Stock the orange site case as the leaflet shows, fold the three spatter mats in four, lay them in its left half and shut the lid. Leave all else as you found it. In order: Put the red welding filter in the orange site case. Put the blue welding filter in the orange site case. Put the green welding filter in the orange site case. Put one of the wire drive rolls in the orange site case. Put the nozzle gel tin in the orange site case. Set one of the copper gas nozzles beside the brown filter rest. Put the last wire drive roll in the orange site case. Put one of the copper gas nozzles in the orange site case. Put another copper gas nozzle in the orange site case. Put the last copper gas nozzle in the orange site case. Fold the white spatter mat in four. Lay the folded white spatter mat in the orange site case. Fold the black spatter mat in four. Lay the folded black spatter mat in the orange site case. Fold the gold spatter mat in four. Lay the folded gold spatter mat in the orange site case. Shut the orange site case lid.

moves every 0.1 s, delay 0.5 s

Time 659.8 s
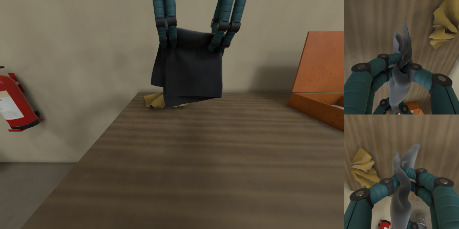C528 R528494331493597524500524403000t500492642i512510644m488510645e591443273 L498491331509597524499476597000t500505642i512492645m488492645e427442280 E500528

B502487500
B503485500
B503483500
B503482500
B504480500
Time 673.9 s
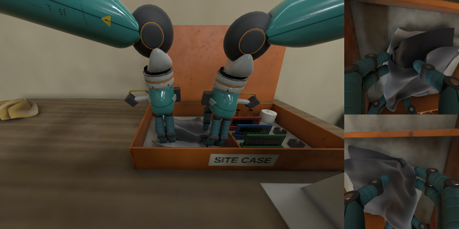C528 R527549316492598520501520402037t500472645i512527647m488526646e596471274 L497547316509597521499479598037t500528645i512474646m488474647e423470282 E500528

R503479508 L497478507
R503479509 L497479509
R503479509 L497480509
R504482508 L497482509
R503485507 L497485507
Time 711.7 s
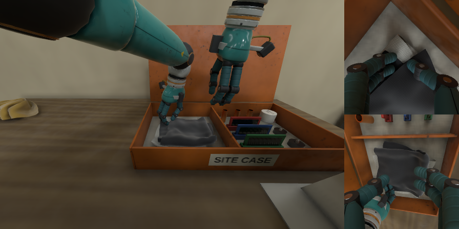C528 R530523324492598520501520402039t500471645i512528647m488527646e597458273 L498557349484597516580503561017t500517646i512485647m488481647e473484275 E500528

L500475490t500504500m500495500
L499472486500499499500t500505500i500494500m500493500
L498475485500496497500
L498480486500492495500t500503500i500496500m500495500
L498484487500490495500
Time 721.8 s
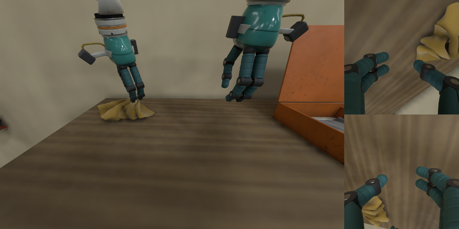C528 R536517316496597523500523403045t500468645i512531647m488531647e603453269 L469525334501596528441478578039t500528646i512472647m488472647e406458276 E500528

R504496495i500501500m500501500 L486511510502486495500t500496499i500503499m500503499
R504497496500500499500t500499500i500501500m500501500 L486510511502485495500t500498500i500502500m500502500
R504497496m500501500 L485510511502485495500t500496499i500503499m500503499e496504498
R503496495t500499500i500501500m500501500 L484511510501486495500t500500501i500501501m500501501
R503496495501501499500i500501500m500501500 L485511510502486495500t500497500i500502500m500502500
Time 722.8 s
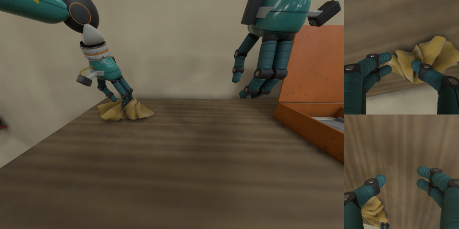C528 R539512311499597525499525403049t500466645i512533647m488533646e607450265 L452536345502594533406490534031t500524645i512476646m488476646e399465273 E500528

R502497497 L492506506501492497500t500501500
L494504504501495499500
L497502502501497499500
hold
R500500500 L500500500500500500500
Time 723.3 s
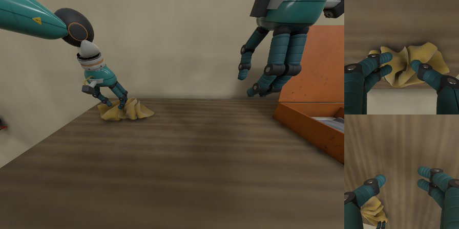C528 R541511308500597525499525403051t500465645i512534647m488534646e609449263 L445541350501593536400498509029t500524646i512477647m488477647e398469272 E500528

hold
L500500500t500499500i500501500m500501500
L500502501
L500504502
L501505503t500499500
L501505503
L501505503
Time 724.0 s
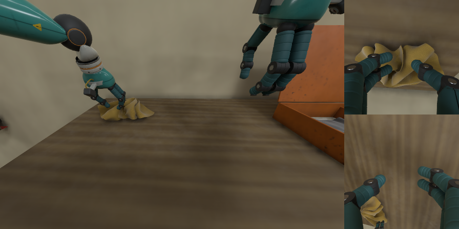C528 R542510308500597525499525403051t500465645i512534647m488534646e609448263 L443543352501593538400500502030t500524646i512477647m488477647e397471272 E500528

L501506502
L500506502
L500505503
L500505503
L501505502
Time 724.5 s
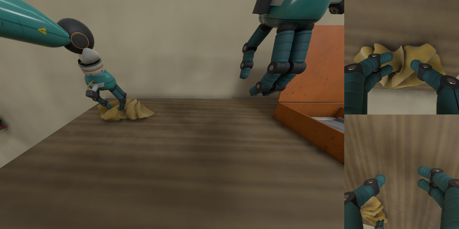C528 R542510308500597525499525403051t500465645i512534647m488534646e609448263 L443544353501593538400500502028t500523645i512478647m488478647e398472273 E500528

L501505502
L501505503
L500505503
L500504503
L501504503
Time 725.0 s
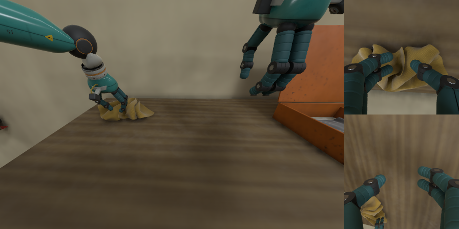C528 R542510308500597525499525403051t500465645i512534647m488534646e609448263 L444547354501593538400500502028t500523645i512478647m488478647e400474273 E500528

L501505503
L501506502
L500506502
L500505502
L500505502
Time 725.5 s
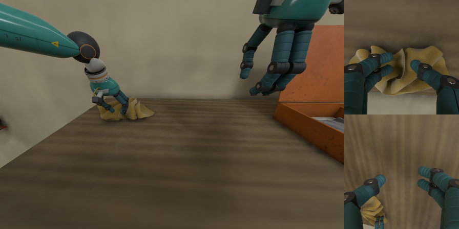C528 R542510308500597525499525403051t500465645i512534647m488534646e609448263 L444550356501593538400500502028t500523645i512478647m488478647e402476274 E500528

L500505503
L500506503
L501505502
L500505502
L500505502
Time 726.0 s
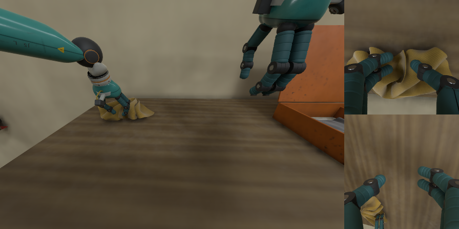C528 R542510308500597525499525403051t500465645i512534647m488534646e609448263 L444553357501593538400500502028t500523645i512478647m488478647e404478275 E500528

L500505502
L500505502
L500506502
L500506502
L500505503
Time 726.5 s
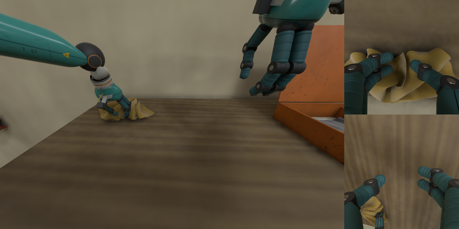C528 R542510308500597525499525403051t500465645i512534647m488534646e609448263 L444555358501593538400500502028t500523645i512478647m488478647e405480275 E500528

L500504502
hold
hold
hold
Lt500497499i500502499m500503499
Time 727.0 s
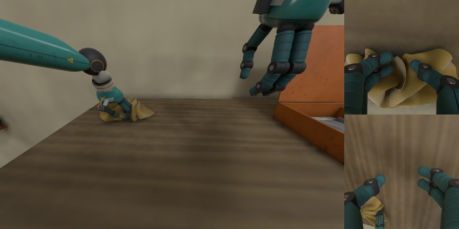C528 R542510308500597525499525403051t500465645i512534647m488534646e609448263 L444559359501593537400500502028t500523645i512478647m488478647e407482276 E500528

L499500501t500488496i500509497m500509497
L498500501t500480492i500515495m500516495
Lt500477489i500519493m500518493
L499500500t500482492i500515495m500515495
L499500500i500511497m500511497
L498500500t500489496i500510497
L498500501t500488495i500511496m500512496
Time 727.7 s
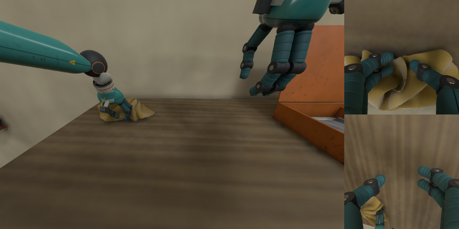C528 R542510308500597525499525403051t500465645i512534647m488534646e609448263 L444560360501593538400500502025t500521645i512479646m488479646e408482276 E500528

Lt500487494i500512495m500513495
L499500500t500487493m500514494
L499500500t500486493i500513495
Li500513494m500514493
L499500500t500485492m500515493
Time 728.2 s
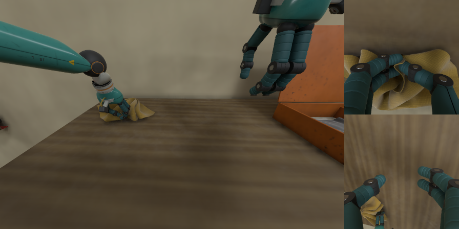C528 R542510308500597525499525403051t500465645i512534647m488534646e609448263 L444560360501593538400500502000t500504639i512493643m488492643e407482276 E500528

Li500514494
hold
hold
Lt500484491i500514493m500516493
hold
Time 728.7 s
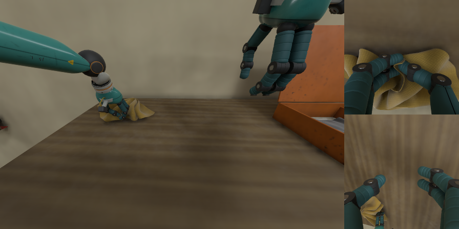C528 R542510308500597525499525403051t500465645i512534647m488534646e609448263 L443560360501593538400500502000t500503641i512494644m488493644e407482276 E500528

hold
Li500514493m500516492
hold
L500497499
L500494498
L500489497
L500486496
L500484495i500514493
L500485495
L500485495
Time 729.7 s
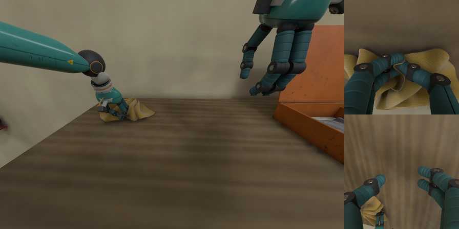C528 R542510308500597525499525403051t500465645i512534647m488534646e609448263 L443559360501593537400500502000t500503641i512495644m488493645e407482276 E500528

L500485495
L500486496
L501489496e497490499
L500492497e497491500
L500494498
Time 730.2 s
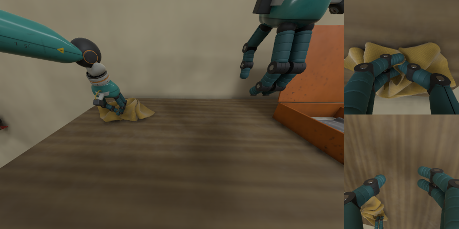C528 R542510308500597525499525403051t500465645i512534647m488534646e609448263 L442553358501593538400500502000t500503641i512496644m488493645e403478275 E500528

hold
L500497501
hold
hold
R500500500500500502500t500499500i500501500m500501500 L502495497501502501500
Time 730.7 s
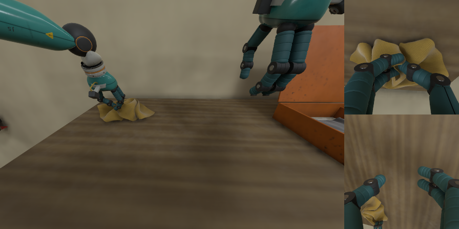C528 R542510308500597525499525403051t500465645i512534647m488534646e609448263 L443545356501592538400500502000t500503641i512496644m488493645e400473274 E500528

R500499501500500503500 L503488494502505502500
R500498501500500505500 L504479491503507503500
R499498502500499507500t500499500i500501500m500501500 L506475489504509504500
R499498502500499508500 L508472488504510505500t500483491
R500498502499499508500t500499500i500501500m500501500 L508472488504511505500
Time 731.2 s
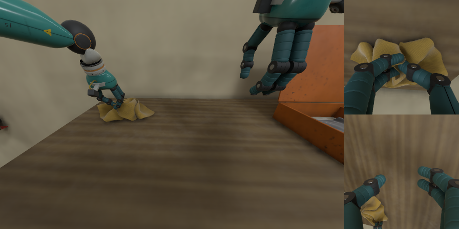C528 R542510308500597525499525403051t500465645i512534647m488534646e609448263 L442544356501593538400500502000t500503641i512496644m488493645e400472274 E500528

R500498502499499508500i500501500m500501500 L507472488504511504500m500517492
R499498503500499507500t500499500i500501500m500501500 L507472489504511504500t500483490i500515492
R499498502500499507500i500501500m500501500 L507472489504510505500
R500498502499499508500t500499500i500501500m500501500 L507472488504510505500m500518491
R500499502499499508500i500501500e507501492 L507473488504511504500e493483492
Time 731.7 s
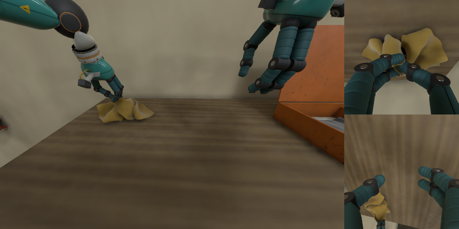C528 R541509309492596525497525403053t500464645i512535647m488535646e613450260 L445535351501590543401494513000t500503641i512496644m488493645e395465271 E500528

R499498503500499508500t500499500i500501500m500501500 L507472489504511504500
R499497502500499508500i500501500 L508471489504510505500
R500499502499499507500t500499500i500501500m500501500 L508471489504510505500
R500498503499499507500i500501500m500501500 L510470491504510505500
R499498502499499508500t500499500i500501500m500502500 L510469492504510506500
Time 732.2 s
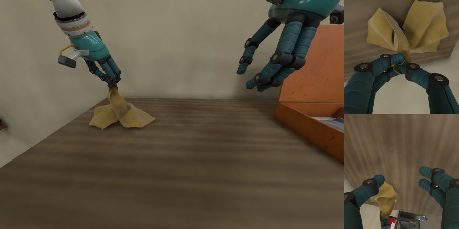C528 R541508310478595524496524403055t500463645i512535646m488535646e617452256 L449520345502587549407484532000t500502642i512496645m488493645e391457267 E500528

R499498502500499508500i500501500 L511468492503510506500i500516492
R499498503500499508500t500499500i500502500 L511467492503510506500e504482497
R500498502500499508500i500501500 L511468492503509506500e505481497
R500498502500499508500t500499500i500501500 L511468493504509506500
R499499502499499507500 L511468493503510507500
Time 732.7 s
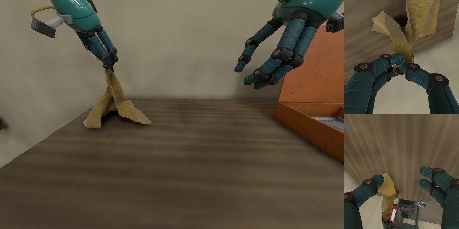C528 R540507311464591522495522403057t500462645i512536646m488536646e620453253 L453504339505583556416473548000t500502642i512496644m488494645e388449264 E500528

R499499503499499507500t500499500i500501500m500501500 L511467493503510507500
R499498503500499508500 L512467493503509506500
R500498502500500508500t500498500i500502500 L512468493504509506500
R500498502499500507500i500501500m500501500 L511467493504510507500
R499498502499499507500i500501500 L511467493503510507500
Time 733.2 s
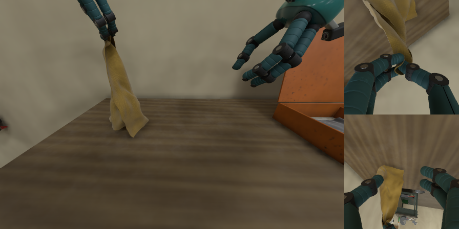C528 R539506312450584521493520402059t500461645i512538646m488538646e623456250 L459485335506579561431459560000t500502642i512496645m488495645e390441262 E500528

R499499502500499508500m500501500 L511467493503509506500e508483497
R499499503500499508500i500501500m500502500 L511467494504509506500e508483496
R500498502499499508500 L511467493504509506500
R499497502499499508500t500499500i500501500 L511467493503510506500
R499499502500499507500i500501500e502505498 L511468493503510507500
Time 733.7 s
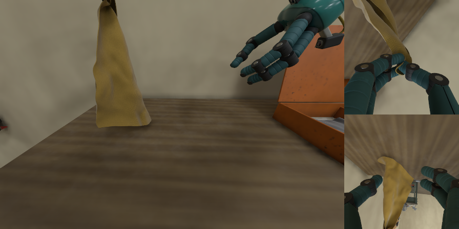C528 R539505313439577519492518402062t500460645i512539646m488538646e625459248 L466467331508576564449447568000t500502642i512496644m488495645e394433261 E500528

R499499502500499507500 L511468493503509507500
R500498502500499507500 L510471494503508505500t500483490
R500499502499500506500i500501500 L509476495503507504500
R499499502499500504500 L506482496502505503500
R499500501500499503500 L504487497502504503500
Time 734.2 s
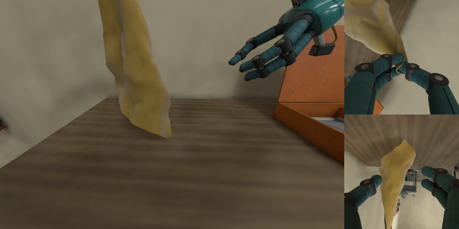C528 R538504314428567517491516402063t500459645i512540646m488540646e626464246 L472449327510573567469438572000t500502642i512496645m488495645e398425260 E500528

L502493499m500517491
hold
L500500500
hold
hold
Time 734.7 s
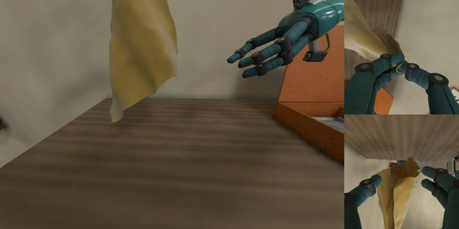C528 R538503315421559516491514401064t500459645i512540646m488540646e627467246 L476435324513571569484433572000t500501642i512495645m488495645e403419259 E500528

hold
hold
hold
hold
hold
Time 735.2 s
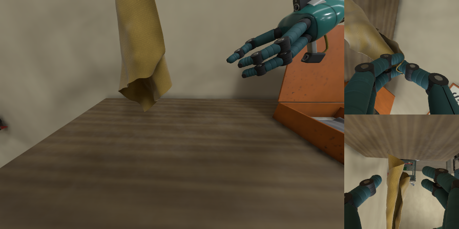C528 R537503315420558515492514401065t500459645i512541646m488540646e627467246 L477433324513570570487431572000t500501642i512495645m488495645e403419259 E500528

hold
hold
hold
hold
hold
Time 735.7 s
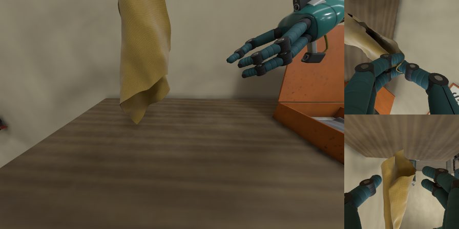C528 R537503315420558515492514401065t500459645i512541646m488540646e627467246 L477433324513570570487431572000t500501642i512495645m488495645e403419259 E500528

hold
hold
hold
hold
hold
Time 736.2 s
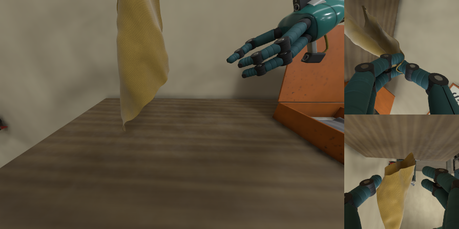C528 R537503315420558515492514401065t500459645i512541646m488540646e627467246 L477433324513570570487431572000t500501642i512495645m488495645e403419259 E500528

hold
hold
hold
hold
hold
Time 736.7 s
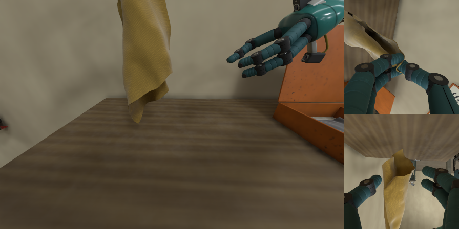C528 R537503315420558515492514401065t500459645i512541646m488540646e627467246 L477433324513570570487431572000t500501642i512495645m488495645e403419259 E500528

hold
hold
hold
hold
hold
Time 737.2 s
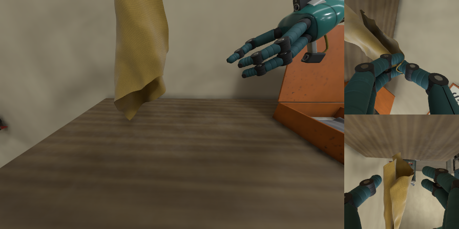C528 R537503315420558515492514401065t500459645i512541646m488540646e627467246 L477433324513570570487431572000t500501642i512495645m488495645e403419259 E500528

hold
hold
hold
hold
hold
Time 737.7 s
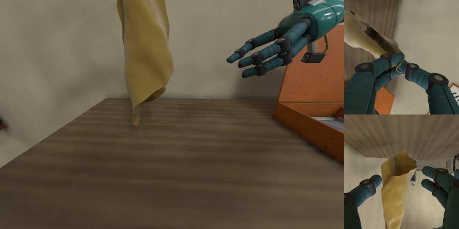C528 R537503315420558515492514401065t500459645i512541646m488540646e627467246 L477433324513570570487431572000t500501642i512495645m488495645e403419259 E500528

hold
hold
hold
hold
hold
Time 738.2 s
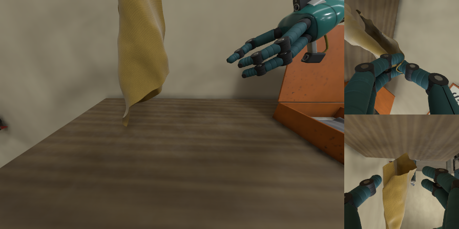C528 R537503315420558515492514401065t500459645i512541646m488540646e627467246 L477433324513570570487431572000t500501642i512495645m488495645e403419259 E500528

hold
hold
hold
hold
hold
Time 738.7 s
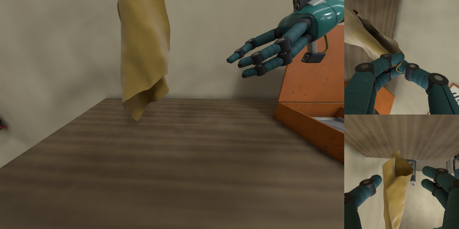C528 R537503315420558515492514401065t500459645i512541646m488540646e627467246 L477433324513570570487431572000t500501642i512495645m488495645e403419259 E500528

hold
hold
hold
hold
hold
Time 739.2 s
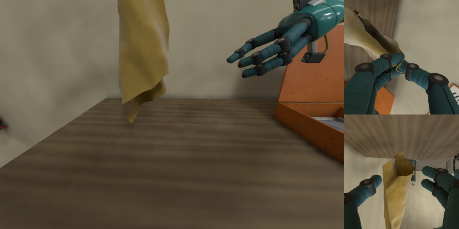C528 R537503315420558515492514401065t500459645i512541646m488540646e627467246 L477433324513570570487431572000t500501642i512495645m488495645e403419259 E500528

hold
hold
hold
hold
hold
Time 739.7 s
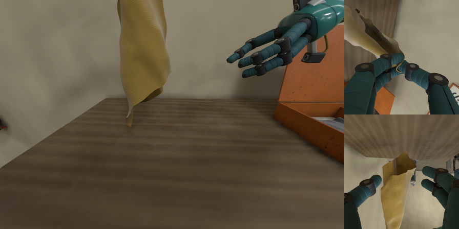C528 R537503315420558515492514401065t500459645i512541646m488540646e627467246 L477433324513570570487431572000t500501642i512495645m488495645e403419259 E500528

hold
hold
hold
hold
hold
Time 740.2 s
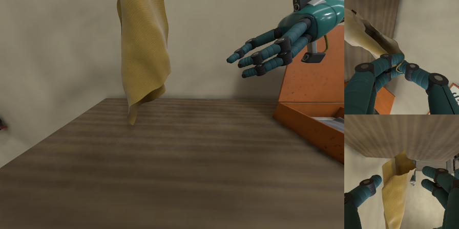C528 R537503315420558515492514401065t500459645i512541646m488540646e627467246 L477433324513570570487431572000t500501642i512495645m488495645e403419259 E500528

hold
hold
hold
hold
hold
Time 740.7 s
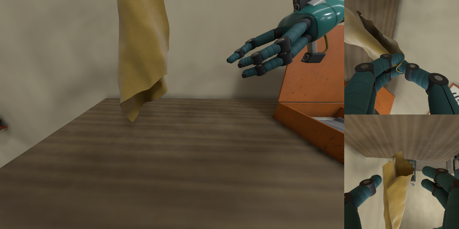C528 R537503315420558515492514401065t500459645i512541646m488540646e627467246 L477433324513570570487431572000t500501642i512495645m488495645e403419259 E500528

hold
hold
hold
hold
hold
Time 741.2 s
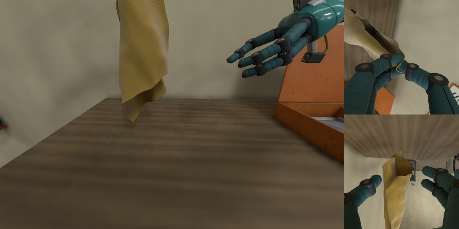C528 R537503315420558515492514401065t500459645i512541646m488540646e627467246 L477433324513570570487431572000t500501642i512495645m488495645e403419259 E500528

hold
hold
hold
hold
hold
